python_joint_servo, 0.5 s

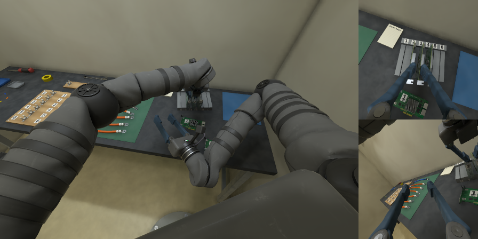R joints 75 34 -130 138 4 -130 2, 460 -90 134, 97 23 1, 21 -88 -43, 51. L joints 87 -22 -99 55 -140 78 44, 607 -278 93, 52 -17 -84, -32 -95 -1, 14. Camera 93 -25 572, 61 -21 -77, -33 -94 0
right.servo_j([1.305, 0.601, -2.278, 2.416, 0.068, -2.275, 0.040])
right.gripper.move(0.051)
left.servo_j([1.525, -0.379, -1.727, 0.953, -2.447, 1.368, 0.769])
left.gripper.move(0.014)

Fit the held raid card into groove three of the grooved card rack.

left.servo_j([1.581, -0.374, -1.702, 0.968, -2.415, 1.406, 0.739])
